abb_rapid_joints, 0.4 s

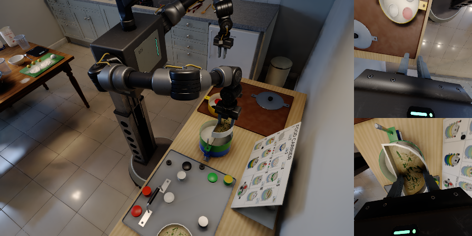R joints 102 5 -116 81 -67 16 -98, 568 -77 222, 0 0 -100, 100 -9 0, 52. L joints 125 59 -126 128 -76 11 -124, 403 395 291, 0 0 -100, -99 15 0, 22. Torso joints 880. Base. Camera 669 -748 1013, -32 58 -75, 91 42 -7
T_ROB_R: MoveAbsJ [102.4,5.2,-116.2,81.1,-67.0,16.0,-98.4], vmax, fine, tool0;
T_ROB_R: g_MoveTo 51.7;
T_ROB_L: MoveAbsJ [125.3,59.2,-125.6,127.8,-76.3,10.9,-124.5], vmax, fine, tool0;
T_ROB_L: g_MoveTo 21.7;
Set_torso [880.3];
Set_base [0.0,0.0,0.0];

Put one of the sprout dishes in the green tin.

T_ROB_R: MoveAbsJ [94.4,3.8,-119.5,76.8,-62.4,10.7,-100.3], vmax, fine, tool0;
T_ROB_R: g_MoveTo 54.4;
T_ROB_L: MoveAbsJ [125.4,59.3,-125.7,127.9,-76.3,10.9,-124.5], vmax, fine, tool0;
